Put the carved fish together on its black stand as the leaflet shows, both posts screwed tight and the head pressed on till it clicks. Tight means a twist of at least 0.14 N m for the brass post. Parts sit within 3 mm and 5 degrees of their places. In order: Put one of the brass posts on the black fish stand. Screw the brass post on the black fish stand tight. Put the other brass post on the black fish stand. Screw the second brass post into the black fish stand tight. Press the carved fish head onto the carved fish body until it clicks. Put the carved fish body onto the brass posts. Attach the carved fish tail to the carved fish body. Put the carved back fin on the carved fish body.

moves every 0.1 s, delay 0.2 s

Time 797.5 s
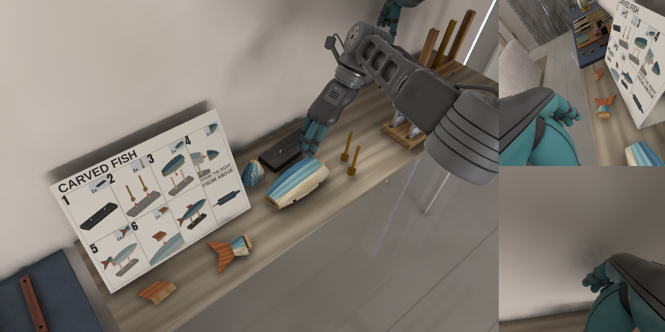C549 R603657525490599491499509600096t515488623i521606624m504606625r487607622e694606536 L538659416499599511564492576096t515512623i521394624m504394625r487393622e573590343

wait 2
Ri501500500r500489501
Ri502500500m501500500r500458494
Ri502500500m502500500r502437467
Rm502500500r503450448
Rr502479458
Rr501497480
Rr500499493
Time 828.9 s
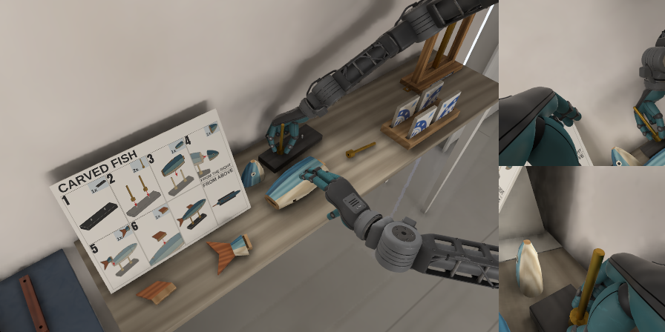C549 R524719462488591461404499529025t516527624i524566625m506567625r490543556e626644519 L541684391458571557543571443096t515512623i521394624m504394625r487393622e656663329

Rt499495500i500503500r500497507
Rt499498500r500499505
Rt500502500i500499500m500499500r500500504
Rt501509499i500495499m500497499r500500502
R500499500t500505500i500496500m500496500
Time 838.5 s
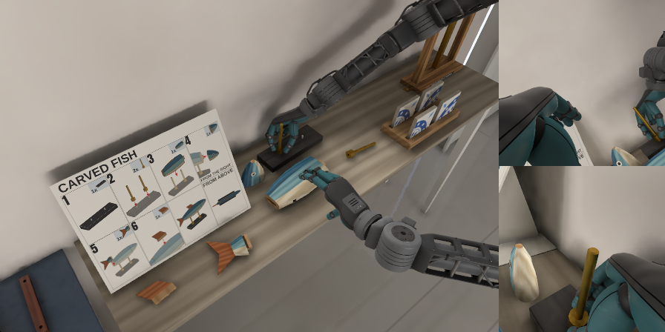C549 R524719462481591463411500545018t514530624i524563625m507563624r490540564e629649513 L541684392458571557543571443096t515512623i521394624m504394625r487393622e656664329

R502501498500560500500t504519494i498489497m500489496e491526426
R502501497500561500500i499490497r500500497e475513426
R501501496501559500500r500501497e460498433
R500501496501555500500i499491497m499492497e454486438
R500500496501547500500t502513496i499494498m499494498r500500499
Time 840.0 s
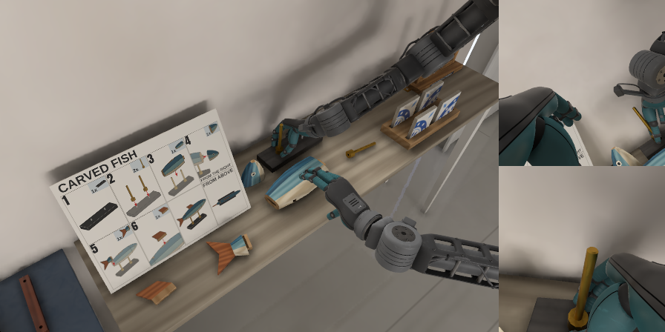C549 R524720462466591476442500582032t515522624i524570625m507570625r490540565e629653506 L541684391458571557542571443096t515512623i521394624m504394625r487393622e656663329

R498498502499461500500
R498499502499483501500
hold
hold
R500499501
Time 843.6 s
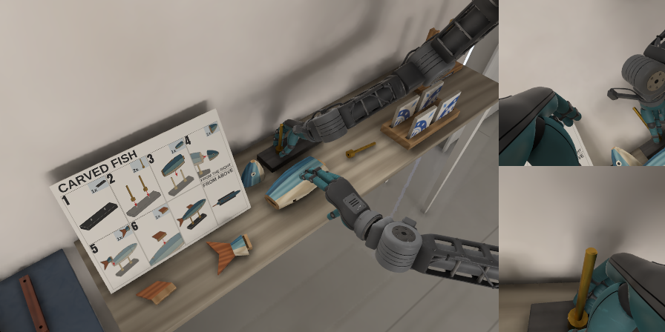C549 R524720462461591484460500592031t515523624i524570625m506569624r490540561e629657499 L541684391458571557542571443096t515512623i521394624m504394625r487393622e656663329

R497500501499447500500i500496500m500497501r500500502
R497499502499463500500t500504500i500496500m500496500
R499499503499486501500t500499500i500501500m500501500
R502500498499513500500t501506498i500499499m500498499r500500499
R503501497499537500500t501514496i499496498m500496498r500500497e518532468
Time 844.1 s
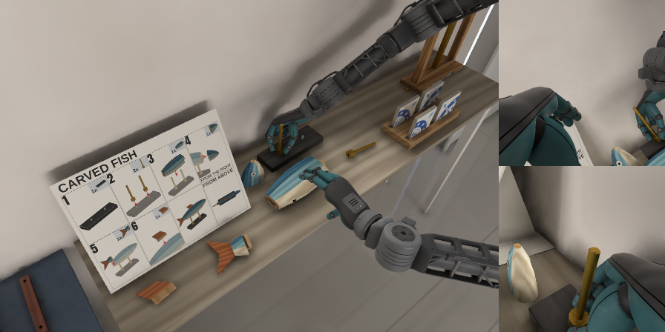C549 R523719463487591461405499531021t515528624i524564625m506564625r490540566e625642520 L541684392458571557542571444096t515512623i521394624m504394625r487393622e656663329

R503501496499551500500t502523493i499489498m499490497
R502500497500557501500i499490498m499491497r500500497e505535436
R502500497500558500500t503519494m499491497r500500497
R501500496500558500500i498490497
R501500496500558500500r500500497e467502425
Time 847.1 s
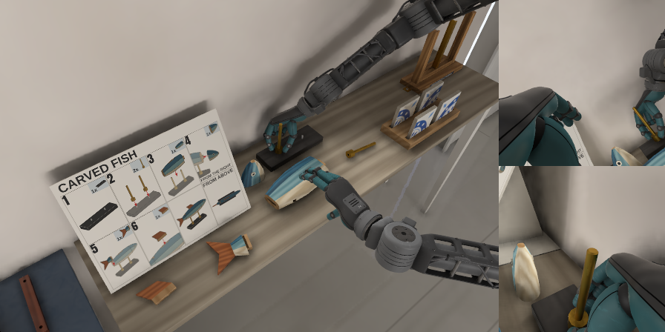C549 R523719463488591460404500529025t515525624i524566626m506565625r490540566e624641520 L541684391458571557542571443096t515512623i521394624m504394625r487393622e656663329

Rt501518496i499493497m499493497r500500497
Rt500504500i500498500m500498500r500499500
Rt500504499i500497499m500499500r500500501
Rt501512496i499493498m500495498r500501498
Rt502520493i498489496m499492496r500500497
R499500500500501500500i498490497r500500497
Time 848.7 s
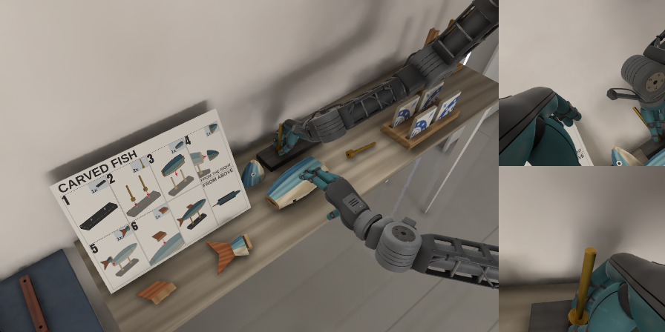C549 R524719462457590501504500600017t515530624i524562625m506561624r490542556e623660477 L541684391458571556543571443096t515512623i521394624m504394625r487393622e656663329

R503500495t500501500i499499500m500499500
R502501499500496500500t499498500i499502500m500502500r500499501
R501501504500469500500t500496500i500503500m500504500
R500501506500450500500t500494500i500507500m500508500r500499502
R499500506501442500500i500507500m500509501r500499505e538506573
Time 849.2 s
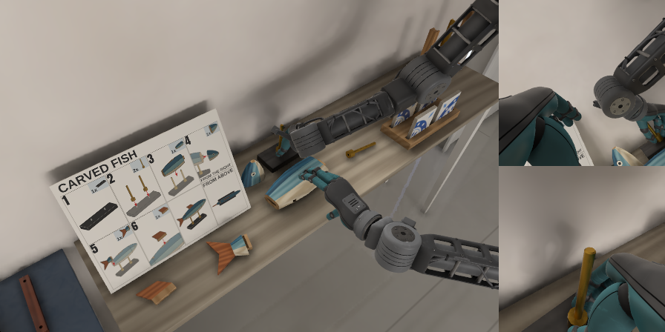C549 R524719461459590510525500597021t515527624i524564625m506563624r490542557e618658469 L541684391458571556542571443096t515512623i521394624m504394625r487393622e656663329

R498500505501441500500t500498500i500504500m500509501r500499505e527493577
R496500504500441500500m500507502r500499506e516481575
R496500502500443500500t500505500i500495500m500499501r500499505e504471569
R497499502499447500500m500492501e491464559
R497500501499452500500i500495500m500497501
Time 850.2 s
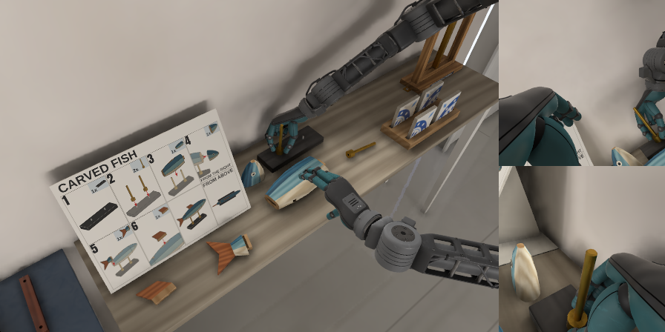C549 R524720462483591462409500542021t515528624i524563625m506565625r490540565e628647516 L541684392458571557542571443096t515512623i521394624m504394625r487393622e656663329

R502500497500558501500i498489496r500500497e502533433
R502500496500559500500i498488496m499491497r500500497
R502501495500558500500r500500497e470508429
R501501495500558500500r500501497e458493434
R500501496501557499500m500493497e451482435
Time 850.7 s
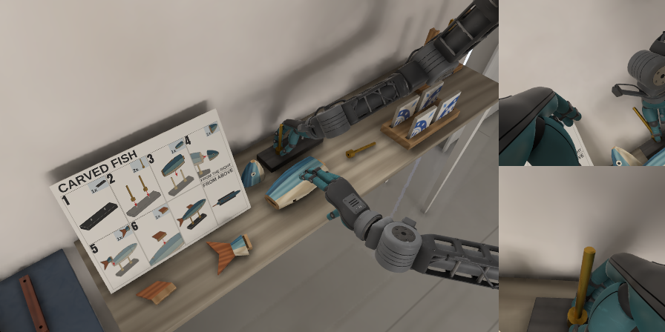C549 R524719462457590499499501600016t514531624i524562625m506561624r490540560e626660482 L541684391458571556542571443096t515512623i521394624m504394625r487393622e656663329

R501500496501541499500t502510498i499495499m500497499r500500499e463482453
R502500497501516499500t501500500i500501500m500501500r500499502
R502500502500487500500t500498500i500502500m500503500
R501501505500461500500t500496500i500504500m500505500
R500500506501446500500t500494500i500506500m500507501r500500502e540513566
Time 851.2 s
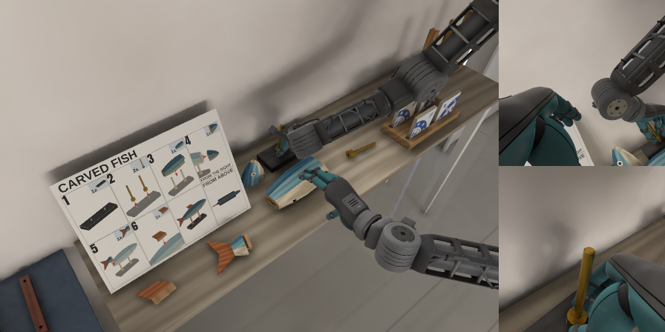C549 R524719461460591515536500593019t514529624i524564626m506563624r490540560e614656467 L541684391458571556542571443096t515512623i521394624m504394625r487393622e656663329

R498500506501442500500t501494500m500508501r500500503e533500575
R497500504500441500500t501497500m500508502r500500504e524488576
R496499503500441500500m500507502e513477573
R497499502500443500500r500500502e500467565
R496500502499446500500m500504501
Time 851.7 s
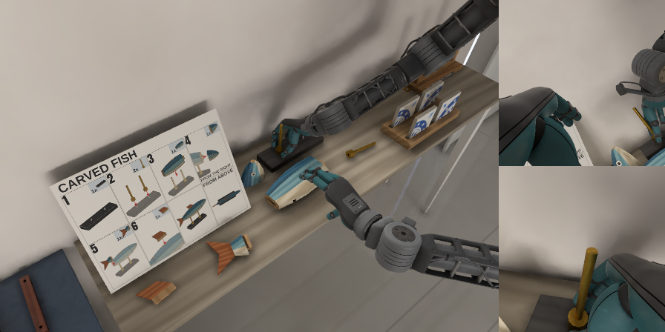C549 R524720462470591472430499571032t515523624i524570626m506571625r490540565e629655504 L541684391458571557543571443096t515512623i521394624m504394625r487393622e656663329

R496500502499456500500r500500501
R497499502499477501500m501503502
hold
Rm500498500
hold
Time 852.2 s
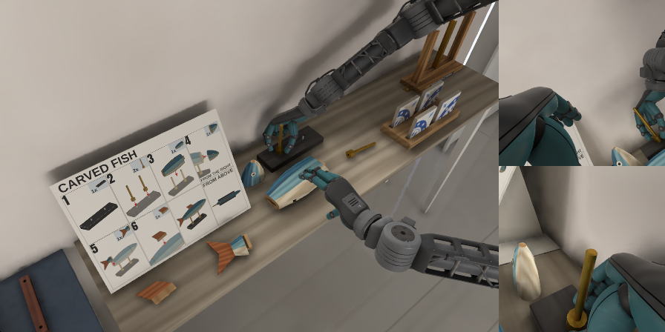C549 R523719462487591460404499529034t515523624i524570626m507574626r490540566e624642520 L541684391458571556543571443096t515512623i521394624m504394625r487393622e656663329

Ri500499500
R499501500t501507499i500495499m500496498r500500499
R498501500t501514497i499493498m500493497r500500497
Rt502520495i499490498m500490497
Rt502519495i499492498m499492498r500500497
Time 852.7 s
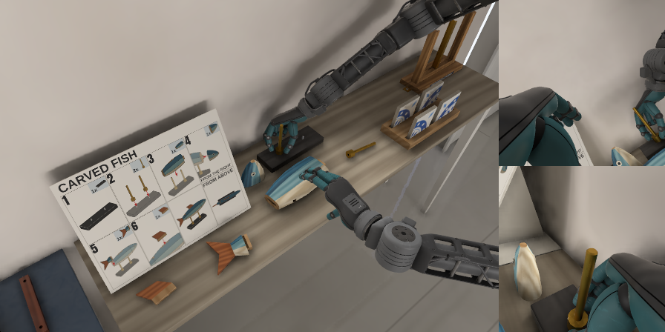C549 R523720462487591460404499529020t515530623i523565624m506567623r490540564e624642520 L541684391458571557543571443096t515512623i521394624m504394625r487393622e656663329

Rt502516495i499490497m499493498r500500497
Rt502516495i499489497m500493498
R499499500500502500500t502517494r500501497
R500500499500511499500t502518494i498489497m500493498r500501497
R503500497499530499500i498488497m499492498e516526476
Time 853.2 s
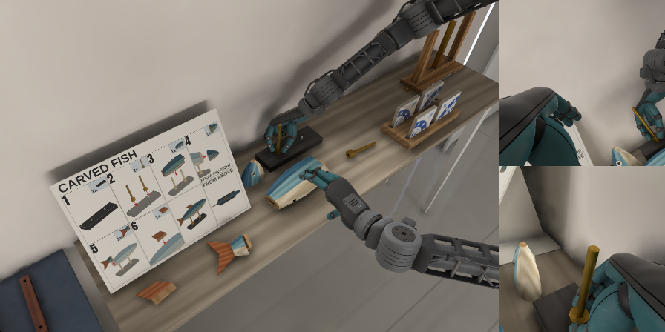C549 R523720462486591461405500532017t515532623i524564625m506564624r490541559e624642519 L541684391458571557543571443096t515512623i521394624m504394625r487393622e656663329

R505500496499546500500r500501498
R506501496500555501500e511537442
R505501496500558500500e497530432
R504501496500559500500t505518494m500492496r500501499e484519426
R504501496500558500500e473507424
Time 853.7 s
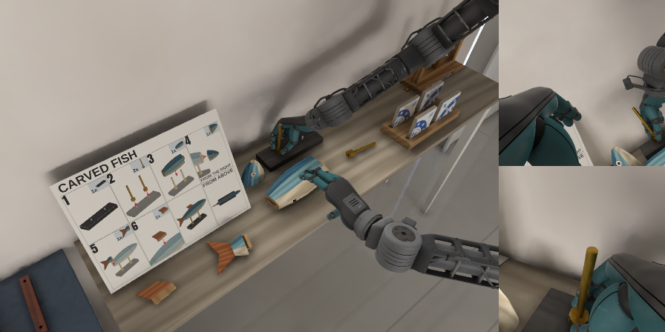C549 R524719462460590485466501594016t513532623i524563625m506563624r490542557e629658496 L541684391458571556543571443096t515512623i521394624m504394625r487393622e656663329

R504501495500557500500e463494427
R503501495500553499500t504514496i498491497m500494498e458483436
R503501496501531499500t501505499i499497499m500498500e472485463
R503501498501505499500t499499500i500501500m500501500
R502501504500476499500t499497500i500503500m500504500
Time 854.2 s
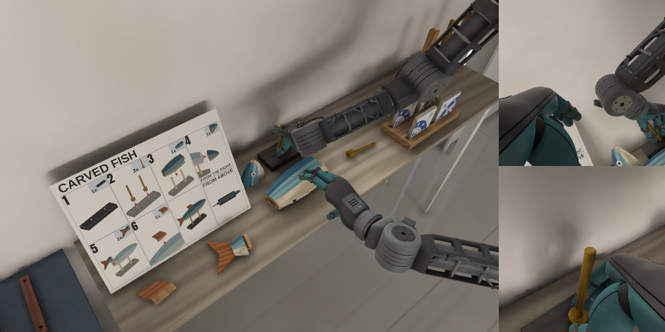C549 R524719461461590518543500590017t514532624i524564625m506563624r490543556e613655464 L541684391457571556542571443096t515512623i521394624m504394625r487393622e656663329

R501501506500454500500t499496500i500505500m500506500
R500500506501444500500e540510571
R498500505501441500500t500498500m500504501e530496576
R496500504500441500500m500503501e520484576
R496500503500442500500t501504501i500495500m501499502r500498510e508473571
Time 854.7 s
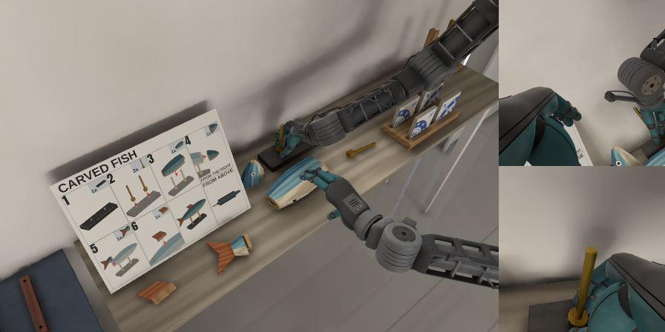C549 R524720462460591487469499595027t514527624i524569625m506568624r490543556e628659490 L541684391458571557543571443096t515512623i521394624m504394625r487393622e656663329

R496500502499445500500e495466562
R496500501499448500500t501501501i500494500m500498502e483460551
R497499502499464500500t500499500m500497502
R499499504499487501500t500506498m500501500
R501501499499512500500t501516495i499496498m500498498r500500498
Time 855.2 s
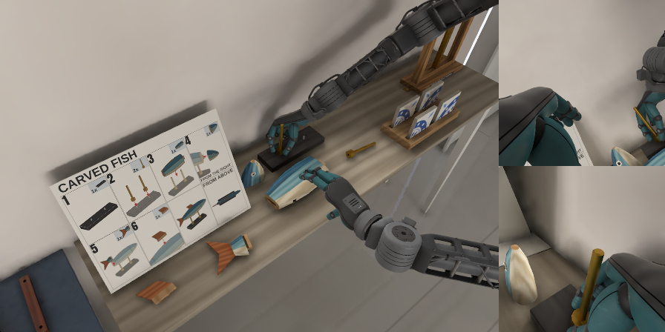C549 R523720462486591461405500533022t515526625i524563626m506563625r490541566e625643519 L541684392458571557542571443096t515512623i521394624m504394625r487393622e656663329

R503501497499535500500t502523493i499492497m500494497r500500497e519532467
R504500496499550500500t502517495i499493497m500494498
R504500496500556500500t503517495i498491497m499492497r500500497e506535436
R504501496500558500500t504519494i498489496m499491496r500500497e492526429
R503501496500559501500t504520493i498488496e479515425
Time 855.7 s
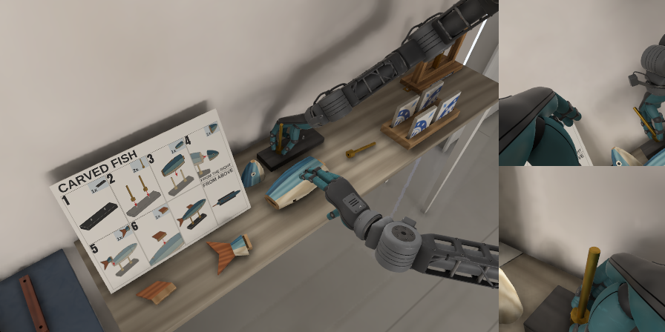C549 R524720462466591475443501582017t514532624i524563625m507564624r490541563e631656500 L541684391458571556543571443096t515512623i521394624m504394625r487393622e656663329

R502501495500559500500r500501497e468503424
R502500495500558499500e458489428
R502500494500547499500t502512496i499494498m500495498r500500499
R503500495501523500500t500502500i500499500m500499500r500499501
R502500499501496500500t500498500i500502500m500502500r500499502
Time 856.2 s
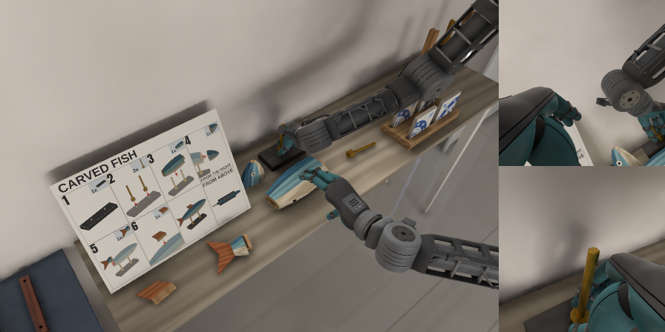C549 R525720461461591516539501592017t514532624i524563625m506564624r490541559e614656465 L541684391457571556542571443096t515512623i521394624m504394625r487393622e656663329

R500500505500469500500t500496500i500504500m500504500
R499500506500450500500t500496500i500505500m500505500e539515560
R498500506501443500500t500497500e537506573
R497500504501441500500e528494575
R496500503500441500500e517482574
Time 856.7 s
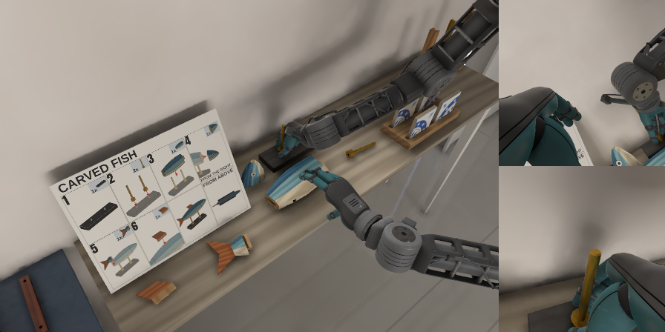C549 R524720462458591493483500599028t515526624i524568625m506568623r490540561e627660484 L541684391458571557543571443096t515512623i521394624m504394625r487393622e656663329

R497499503500443500500m500502501e504471569
R496499503499446500500
R495499502499452500500
R496499503499470501500
R498499504499489501500t499501499m500502501
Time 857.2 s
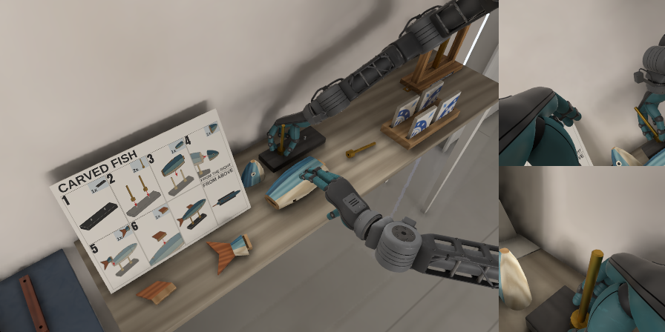C549 R524720461484591462408500538029t515525624i524569625m506569623r490540561e627646517 L541684391458571557542571443096t515512623i521394624m504394625r487393622e656663329

Rt499502499
Rm500497500
Rt500501500
Rm500496499
Rm500499500
R499499501
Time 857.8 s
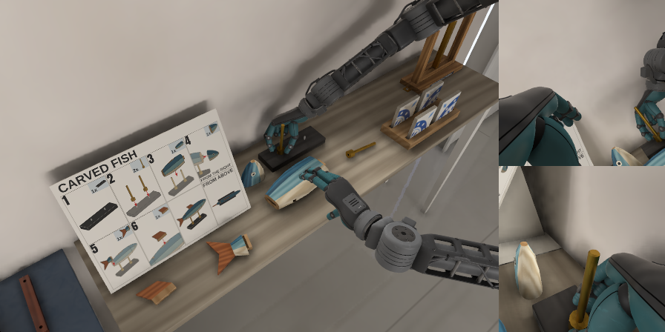C549 R524720462487591460404500529028t514525624i524569625m506567624r490540561e625643519 L541684391458571557543571443096t515512623i521394624m504394625r487393622e656663329

hold
Rt500502500
R499500500
hold
Rt501502500i499499500m500501501r500500505
R500500501t501509498i499496499m500498500r500500504
Rt502515496i499493498m500495498r500501500
R500500501t502522494i499491498m500491497r500500497
Ri499493498r500500497
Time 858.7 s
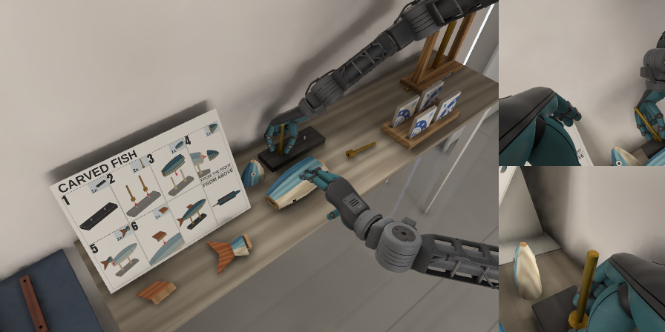C549 R524720462487591460404500529020t515530623i523565624m506566624r490541564e625643519 L541684391458571557543571443096t515512623i521394624m504394625r487393622e656663329

Rt502516495i499492498m499491497r500500497
Rt502517495i499491498m499490497
R500500500500502500500t502517494r500501497
R501500499500513499500t502518494m500490497r500501497e507511491
R503501497500532499500t502519494
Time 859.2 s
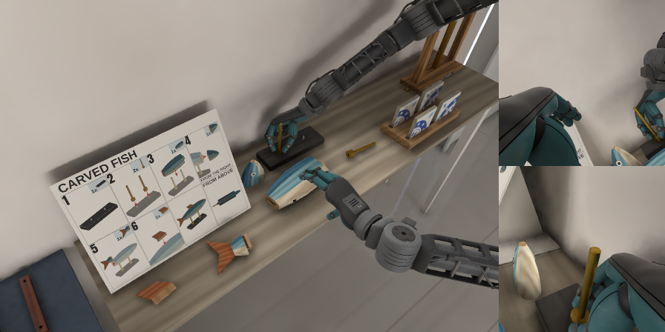C549 R523720463486591460405500532017t515532623i524563625m506564624r490541558e626643519 L541684391458571557542571443096t515512623i521394624m504394625r487393622e656663329

R504501496500547500500e519538452
R505501495500555501500r500501499e510536438
R504501495500557500500e496528429
R504502495500558500500e482517425
R504502494500558500500e466502432
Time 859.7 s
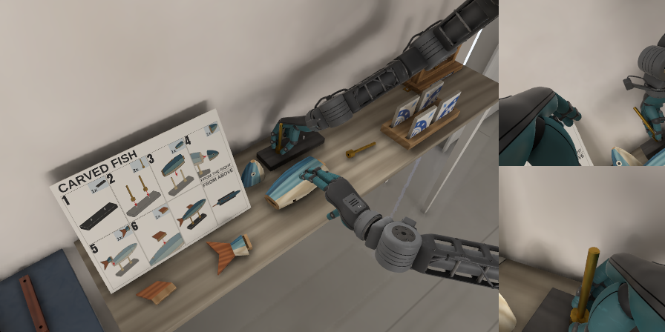C549 R524719462460591486467500595016t515532624i524563625m506564624r490543556e630659494 L541684391458571557543571443096t515512623i521394624m504394625r487393622e656663329

R503502494500557500500e455489435
R502501494500550499500t501513496i499494498m500493498e456481441
R503501494500528499500t500504499i500498500m500498500e474486466
R502501497500502499500t500499500i500501500m500501500e498499496
R501502504500474500500t500497500i500504500m500503500e523513531
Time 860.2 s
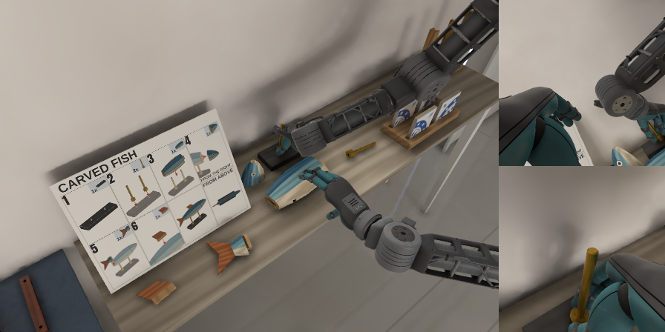C549 R524719461461590518542500591017t515532624i524564625m506565625r490543556e612655465 L541684391457571556542571443096t515512623i521394624m504394625r487393622e656663329

R500502506500453500500t500496500i500505500m500505500e537516558
R500501506501443500500i500503500e538507571
R498500505501441500500m500505501e530495575
R497500504500441500500m500504501e519483574
R497500503500442500500t499500500i499496500m500498501r500497510e507472569
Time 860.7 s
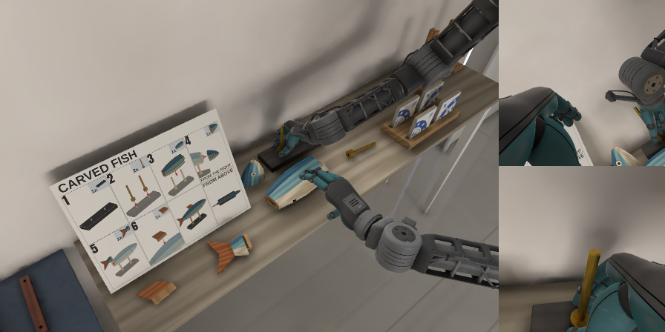C549 R524720462460591486466499594027t516526624i524568625m506568624r490543556e627658492 L541684391458571557543571443096t515512623i521394624m504394625r487393622e656663329

R497500502500445500500
R496500502499449500500
R497500503499467500500i500497500m500497501
R499499503499491500500
R503501498499518500500t500505499i500500499m500501500e510514487
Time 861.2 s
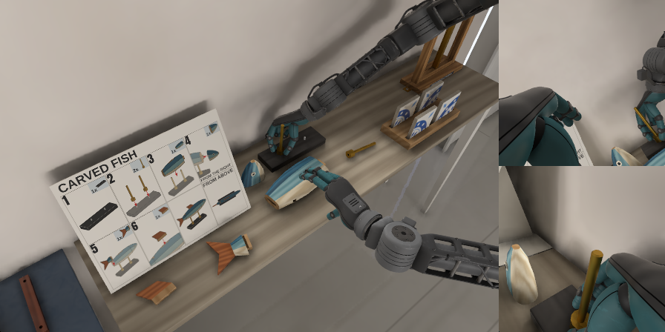C549 R523720463487591461405500531024t515524624i523563625m506564625r490540566e625643519 L541684392458571557542571444096t515512623i521394624m504394625r487393622e656663329

R504501497499540500500t501513497i499497499m500498499r500501498
R505501496499553500500t502520494i499494498m500494497r500500497e515540446
R503501496500557500500t503521493i499492498m500492497r500500497e502535434
R502501496501558500500i499490497m499492497r500500497e489525427
R502501495500559500500r500500497e476513424
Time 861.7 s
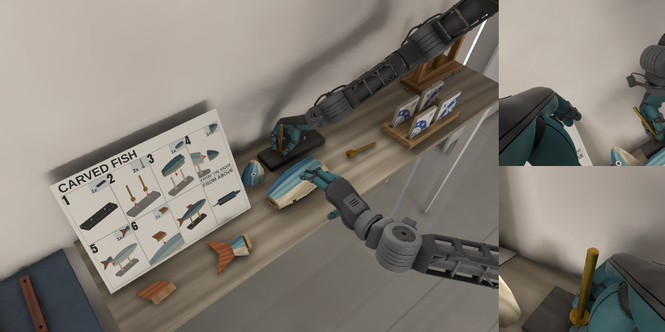C549 R524720462464591477448501585017t513531623i523562624m507563624r490540563e630657499 L541684391458571556543571443096t515512623i521394624m504394625r487393622e656663329

R502501495500558500500r500500497e466499425
R502501495500556500500t505518495e457486429
R502501495501540499500t502509498i499496499m500496499
R502501496501516499500t500500499i500501500m500501500r500500502
R502501501500487500500t500497500i500502500m500503500r500500502
